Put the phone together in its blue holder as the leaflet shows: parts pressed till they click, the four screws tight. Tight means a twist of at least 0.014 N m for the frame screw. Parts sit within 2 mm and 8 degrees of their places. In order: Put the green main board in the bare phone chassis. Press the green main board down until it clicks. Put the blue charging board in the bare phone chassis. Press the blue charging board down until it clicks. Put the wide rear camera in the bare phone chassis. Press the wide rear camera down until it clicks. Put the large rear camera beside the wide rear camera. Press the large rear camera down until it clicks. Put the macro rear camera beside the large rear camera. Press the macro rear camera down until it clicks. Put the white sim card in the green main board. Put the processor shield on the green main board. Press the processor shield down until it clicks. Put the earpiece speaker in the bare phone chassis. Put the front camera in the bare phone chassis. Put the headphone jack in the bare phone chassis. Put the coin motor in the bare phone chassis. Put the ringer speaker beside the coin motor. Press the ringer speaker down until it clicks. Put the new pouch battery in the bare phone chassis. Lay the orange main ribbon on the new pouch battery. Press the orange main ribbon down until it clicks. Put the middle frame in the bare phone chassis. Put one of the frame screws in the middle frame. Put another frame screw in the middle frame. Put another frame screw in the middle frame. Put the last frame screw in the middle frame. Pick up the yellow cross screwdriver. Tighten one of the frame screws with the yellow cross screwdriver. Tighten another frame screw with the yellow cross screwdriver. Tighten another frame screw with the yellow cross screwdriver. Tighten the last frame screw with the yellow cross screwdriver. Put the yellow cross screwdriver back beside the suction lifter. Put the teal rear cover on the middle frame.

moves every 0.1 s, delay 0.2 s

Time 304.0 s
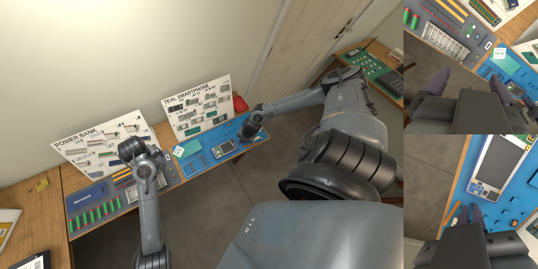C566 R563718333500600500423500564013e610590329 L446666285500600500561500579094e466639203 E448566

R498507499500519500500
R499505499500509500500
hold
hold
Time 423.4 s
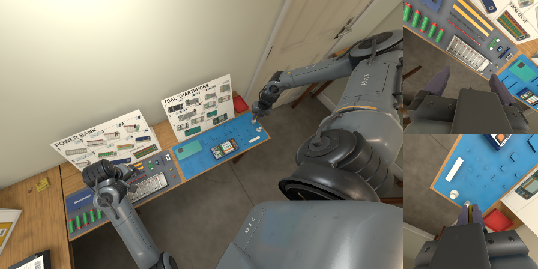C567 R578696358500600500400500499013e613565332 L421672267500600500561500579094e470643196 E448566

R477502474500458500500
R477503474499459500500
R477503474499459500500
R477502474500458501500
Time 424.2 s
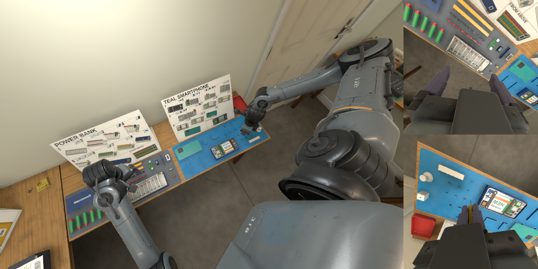C566 R559698336500600500465500406013e610572333 L421672267500600500561500579094e470643196 E448566

R478504475500460500500e490517504
R480505477500462500500e487516505
R485508483500472500500
R492510490500484500500
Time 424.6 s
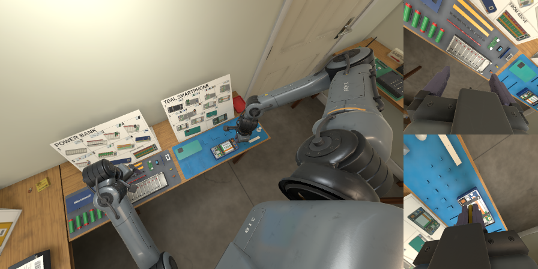C567 R550699325500600500526500403013e606580335 L421672267500600500561500579094e470643196 E448566

R497507495499493500500
hold
R500500501500500500500
hold
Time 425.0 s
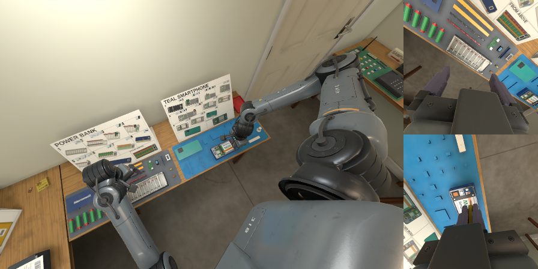C567 R547702323500600499540500408013e603583335 L421671267500600500561500579094e470643196 E448566

R500500500
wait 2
R502500499500493500500
R505501499500485500500
R508501498500480500500
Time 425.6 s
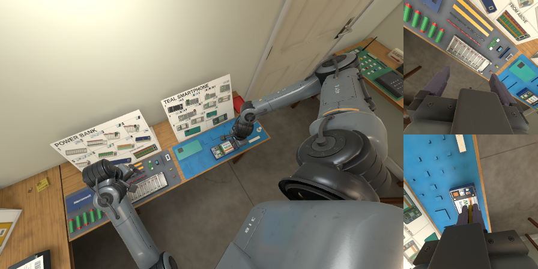C566 R548702323500600500544500410013e603583335 L421671267500600500561500579094e470643196 E448566

R508501498500479500500
R506503499500483500500
R505504499500489500500
R503504499500494500500
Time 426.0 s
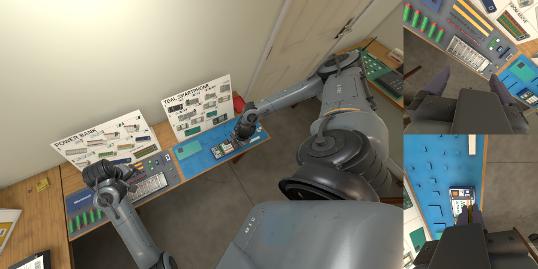C566 R550703322500600500566500425013e605582335 L421672267500600500561500579094e470643196 E448566

R501503500
hold
hold
hold
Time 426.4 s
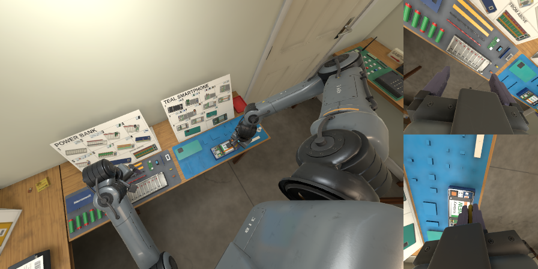C566 R552704322500600500572500430013e605582335 L421672267500600500561500579094e470643196 E448566

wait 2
R500500500
R500499500500503500500
R499498500500516500500
R499498501500528500500
R499500500500524500500
R500501500500513500500
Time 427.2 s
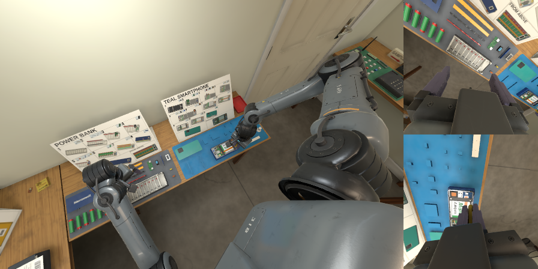C567 R551704322500600500559500419013e605582335 L421671267500600500561500579094e470643196 E448566

R500502500500506500500
R500502500
hold
R500501500
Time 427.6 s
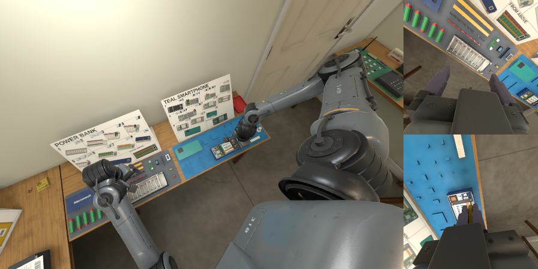C567 R551704322500600500543500410013e605583335 L421671267500600500561500579094e470643196 E448566

hold
hold
R500501500501514500500
R500501500501529500500
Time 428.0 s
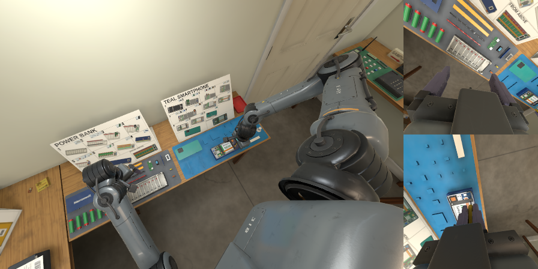C566 R551704322500600500540500408013e605583335 L421672267500600500561500579094e470643196 E448566

R500501501500542500500
R500501501500550500500
R500501501500554500500
R500501501501555500500
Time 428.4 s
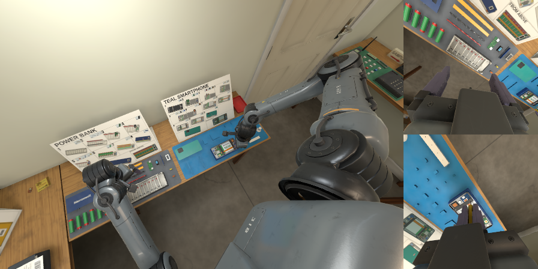C567 R551704322500600500475500403013e605583335 L421672267500600500561500579094e470643196 E448566

R500501501501555500500
R500501501500555500500
R500501501500556500500
R500500501501556500500
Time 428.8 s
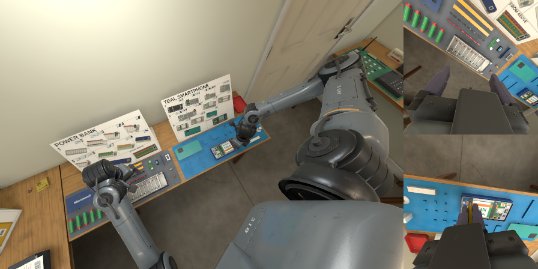C567 R551704322500600500417500444013e605583334 L421672267500600500561500579094e470643196 E448566

R500500500501555500500
R500501501500555500500
R500500501500555500500
R500500500500555500500
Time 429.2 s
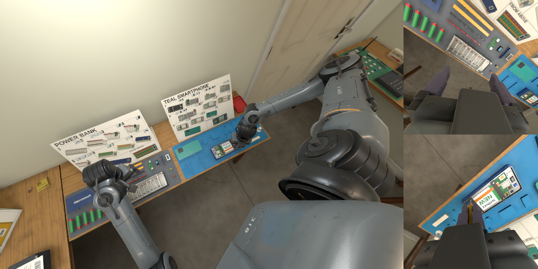C567 R551704322500600500403500525013e606583334 L421671267500600500561500579094e470643196 E448566

R500500500500555500500
R500500500500554500500
R500501500500554500500
R500500500500555500500
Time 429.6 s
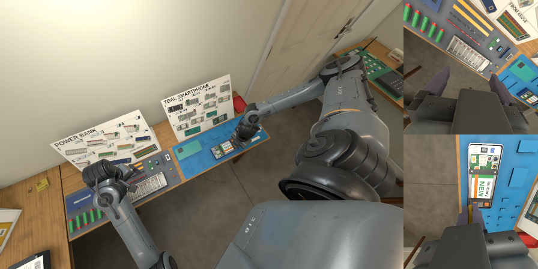C567 R552704322500600500463500593013e606584334 L421671267500600500561500579094e470643196 E448566

R500500500500555500500
R500500500500555500500e499499501
R500500500500555500500
R500500500500554500500
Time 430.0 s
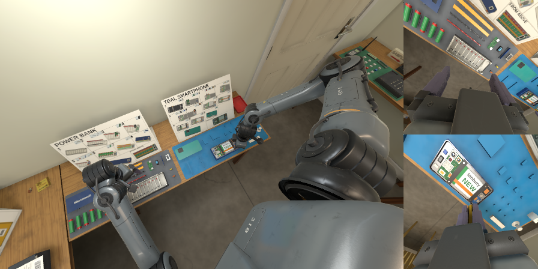C567 R552704322500600500534500594013e606584334 L421672267500600500561500579094e470643196 E448566

R500500500500554500500
R500500500500554500500
R500500500500548500500
R500500500500538500500
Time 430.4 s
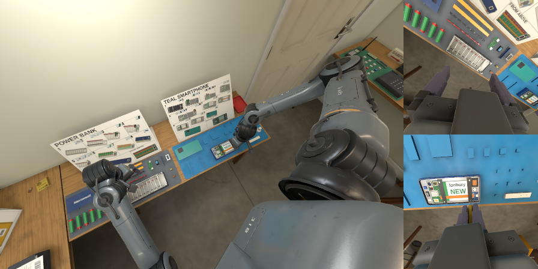C567 R551704322500600500592500538013e606584333 L421671267500600500561500579094e470643196 E448566

R500500500500520500500
R500499500500503500500
R500498500500497500500
R500497500500496500500
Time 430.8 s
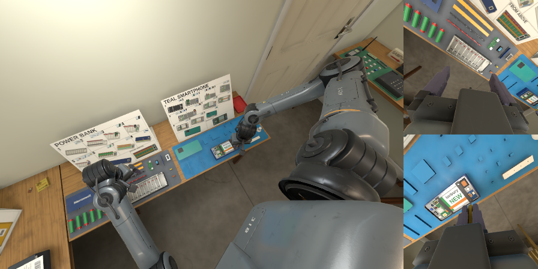C566 R551704322500600500600500506013e607584333 L421671267500600500561500579094e470643196 E448566

R500498500500486500500
R500500500500472500500
R500500500500459500500
R500500500500450500500
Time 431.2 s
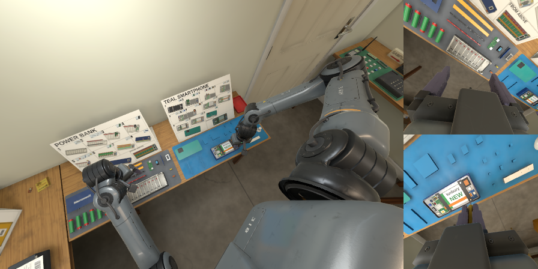C566 R551704322500600500593500536013e607584333 L421671267500600500561500579094e470643196 E448566

R500500500500446500500
R501500500500445500500
R501500501500445500500
R500500501500445500500
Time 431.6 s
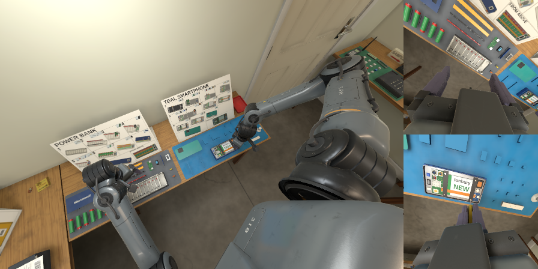C566 R552704322500600500547500589013e607583333 L421671267500600500561500579094e470643196 E448566

R499500501500445500500
R500500500500445500500
R500500500500445500500
R500500500501445500500
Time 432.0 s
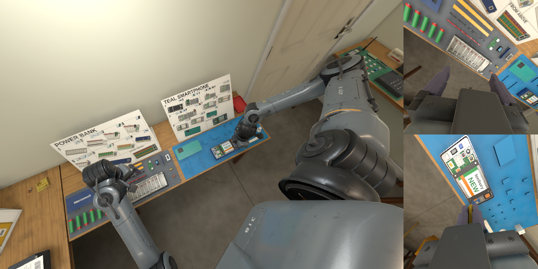C566 R551704322500600500465500594013e606583334 L421671267500600500561500579094e470643196 E448566

R500500500501445500500e497498502
R500500500500445500500
R499499501500445500500
R500500500500445500500
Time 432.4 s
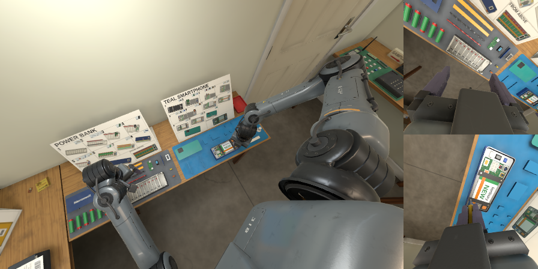C567 R551704322500600500407500537013e606583334 L421671267500600500561500579094e470643196 E448566

R500500500500445500500
R500500500500445500500
R499499500500445500500
R499500500500445500500
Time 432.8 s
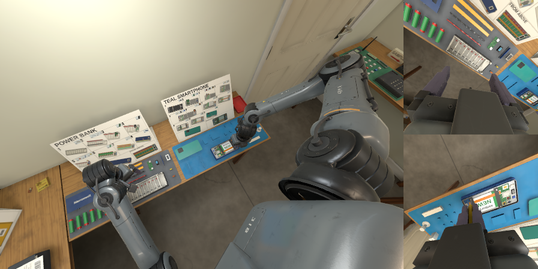C567 R551704322500600500411500455013e606583334 L421672267500600500561500579094e470643196 E448566

R500500500500445500500
R500500500500446500500
R500500500500452500500
R500500499500461500500
